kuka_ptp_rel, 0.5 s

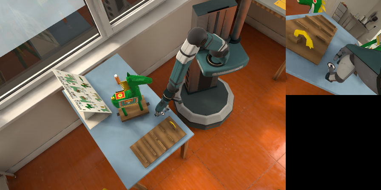R joints 66 32 126 -16 8, 276 -445 727, 8 2 -100, 30 -95 0, 17, tips 17 25 106, 17 69 107, 7 44 74. Torso joints 498. Base. Camera 857 -518 2108, -48 -2 -88, 23 96 -14

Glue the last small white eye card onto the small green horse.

PTP_REL {A1 0.08, A2 1.07, A3 -0.29, A4 -0.78, A5 -0.06}
GRIP(16.5)
